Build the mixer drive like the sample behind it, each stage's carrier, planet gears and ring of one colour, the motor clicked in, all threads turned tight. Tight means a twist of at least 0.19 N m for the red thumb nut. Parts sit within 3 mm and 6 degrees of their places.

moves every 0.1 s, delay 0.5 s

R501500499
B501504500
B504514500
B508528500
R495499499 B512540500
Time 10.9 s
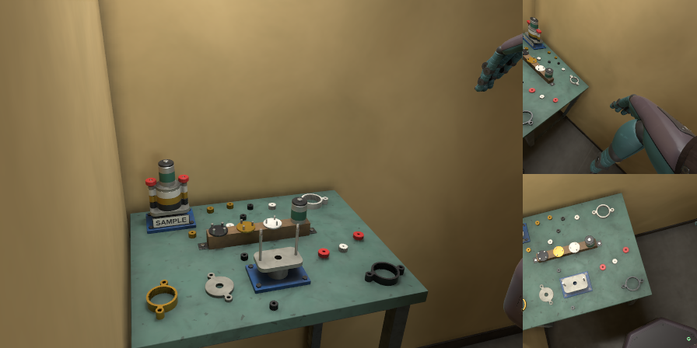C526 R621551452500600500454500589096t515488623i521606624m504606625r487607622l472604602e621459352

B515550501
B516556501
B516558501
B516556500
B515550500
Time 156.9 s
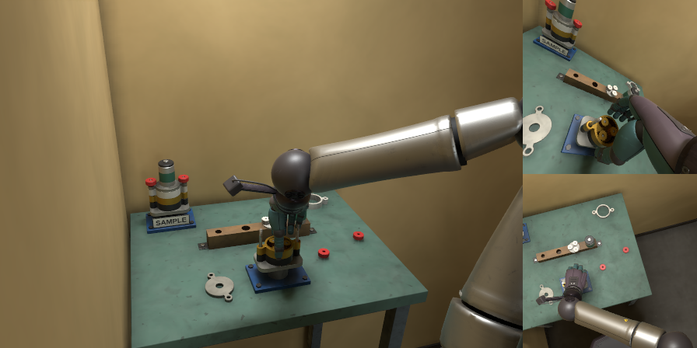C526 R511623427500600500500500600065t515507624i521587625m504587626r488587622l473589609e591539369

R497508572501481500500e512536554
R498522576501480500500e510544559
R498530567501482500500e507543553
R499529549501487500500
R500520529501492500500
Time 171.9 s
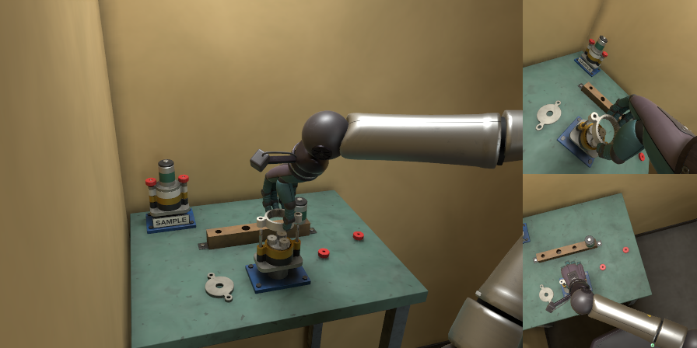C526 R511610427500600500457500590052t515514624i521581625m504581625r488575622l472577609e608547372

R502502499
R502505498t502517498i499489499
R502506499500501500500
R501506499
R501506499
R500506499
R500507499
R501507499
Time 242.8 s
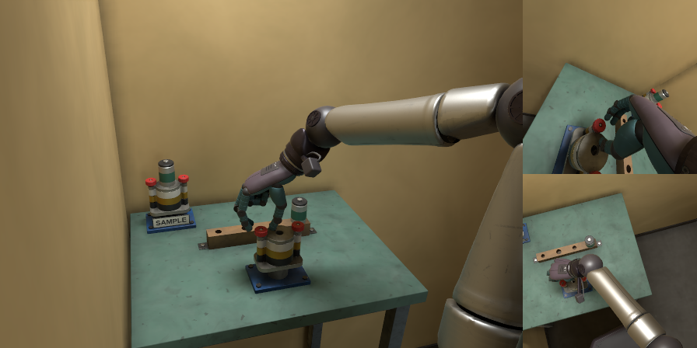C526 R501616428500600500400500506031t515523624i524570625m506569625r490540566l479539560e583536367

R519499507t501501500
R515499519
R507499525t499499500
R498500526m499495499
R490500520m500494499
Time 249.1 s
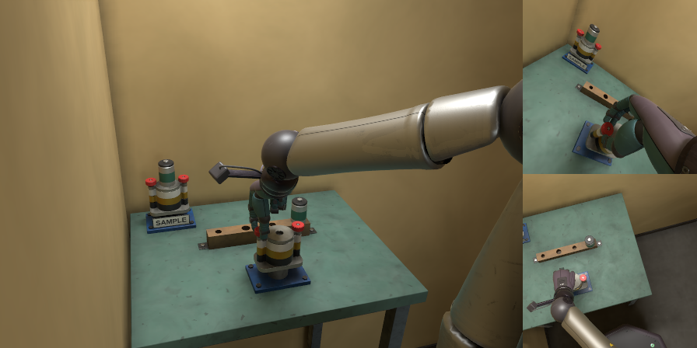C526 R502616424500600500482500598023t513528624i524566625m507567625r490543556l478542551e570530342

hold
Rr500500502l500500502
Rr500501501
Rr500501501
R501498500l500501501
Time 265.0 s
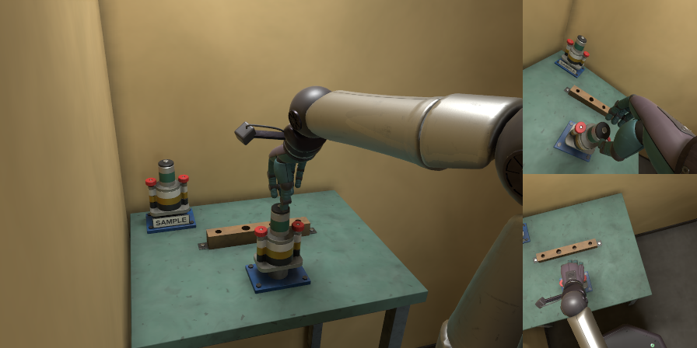C526 R511600427500600500478500598034t515522624i521571625m504571625r488571622l473576610e561532323

Rt500504500i500496500m500495500r500495500l500495500
Rt500504500i500496500m500495500r500494500l500494500
Rt499504500i500495500m500495500r500494500l500494500
Rt499504500i500495500m500495500r500494500l500494500
Rt500504500i500495500m500495500r500494500l500494500
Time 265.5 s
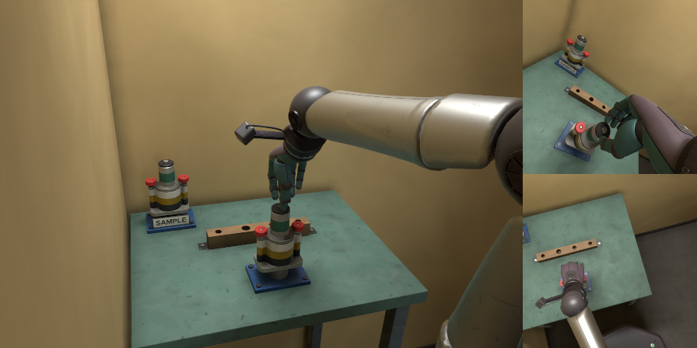C526 R511600427500600500478500598022t515526624i521565625m504563625r488563622l472569610e561532323

Rt500505500i500495500m500495500l500494500
Rt500505500i500495500m500496500l500494500
Rt500505500i500495500l500495500
Rt500505500i500496500
R501501499t500505500
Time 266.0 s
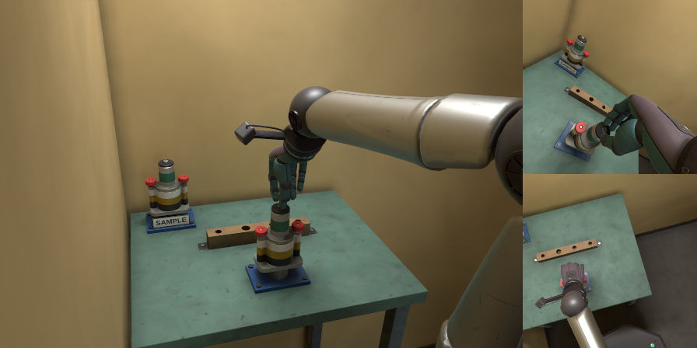C526 R511600427500600500478500598009t515532624i521558625m504555626r488554622l472560610e561532323

R501504499m500499499
R501506500t501513495i499492497m500496498
R501507500t503526488i498485493m501493496
R501507500t505534481i498480490m501491495
R502508499t505529484i498481491m501491496r500496500l501496500
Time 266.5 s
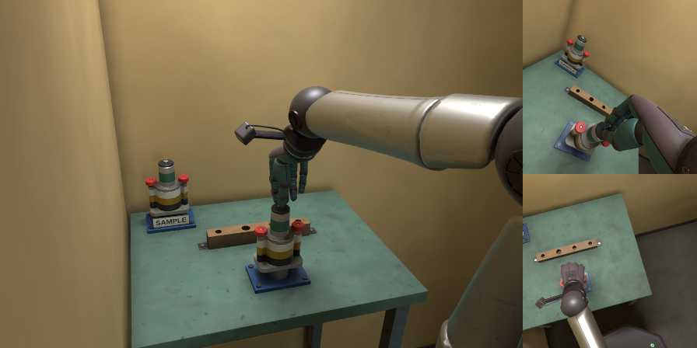C526 R511600427500600500478500598000t515539624i521552626m504551626r488551622l472553610e561532323

R502510499t506535479i499475488m501489496
R501512499499500500500
R501514500i497476488m501490495
R502515500
R503517500
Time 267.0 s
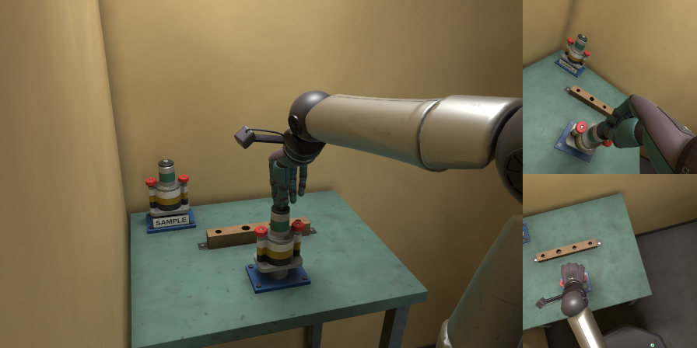C526 R511601427500600501478499598000t514545623i520552626m504548623r488551622l472553610e561532324

R501519500t506532479
R501522500
R499501503500500500500
hold
Rt506532480
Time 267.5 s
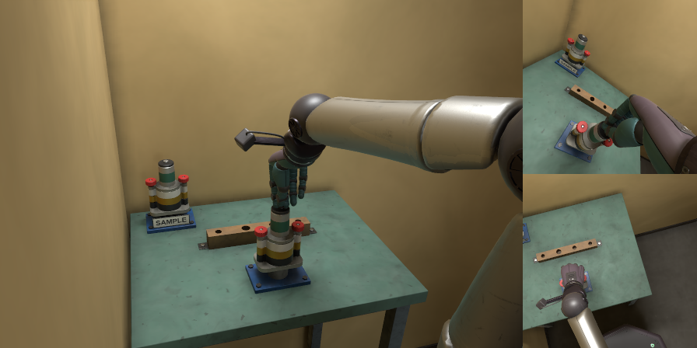C526 R511602427500600501478499598000t514547622i522551626m504546624r488547622l473549610e561532324

hold
hold
hold
R500494502
R503484504t504524486i497484492m500498497r499505501l498504501
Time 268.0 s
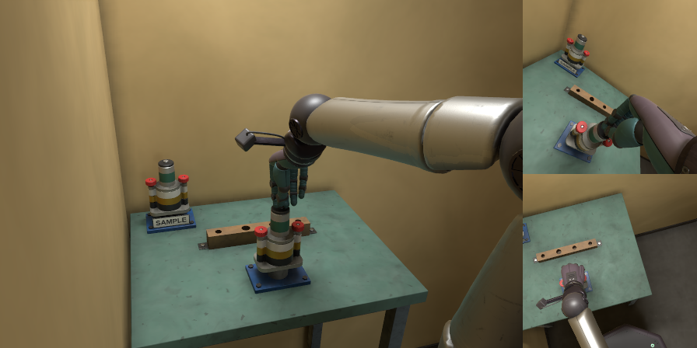C526 R511602427500600501479499598000t515546622i522551626m504545624r488547622l473549610e561532324

R513466513t502499499i499504499m499517503r498519502l497514502
R526452521t500473503i499524501m499532504r499527501l498527501
R535453528t500466503i498526500m499526502r500526499l501527499
R537464529i499522500m501515499r501516498
R527480522i499511499m501508498r501508498l502509498
R516491512t500495500l501504499
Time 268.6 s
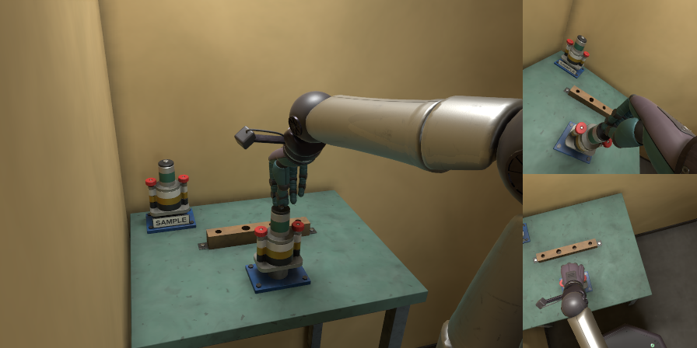C526 R511599428500600502478498598000t515548621i524550626m504547624r487549622l472551610e561532324

hold
hold
hold
hold
hold
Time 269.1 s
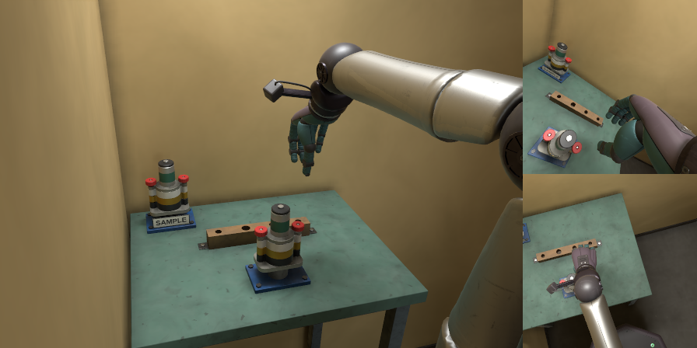C526 R523584438499600501478498598047t515516624i521578626m504577626r487579622l472580610e564531329

hold
hold
hold
hold
hold
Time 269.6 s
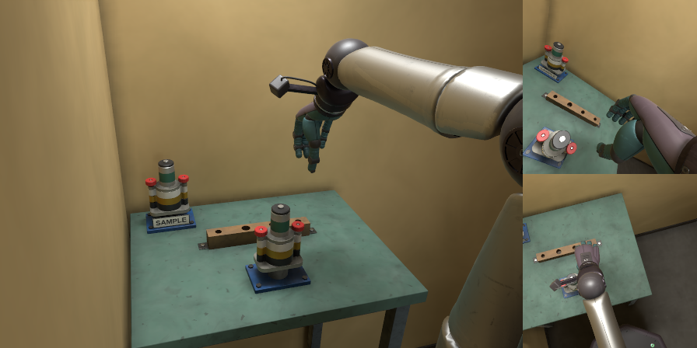C526 R524584439500600502478498598050t515514624i521579625m504579626r487580621l472582609e564531329

hold
hold
hold
hold
hold
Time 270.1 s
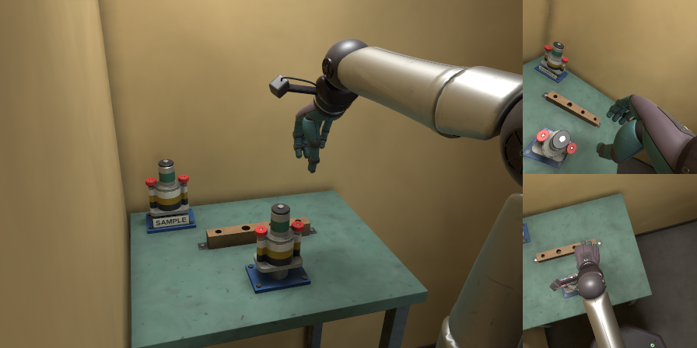C526 R524584439500600502478498598050t515514624i521579625m504579626r487580621l472582609e564531329

done
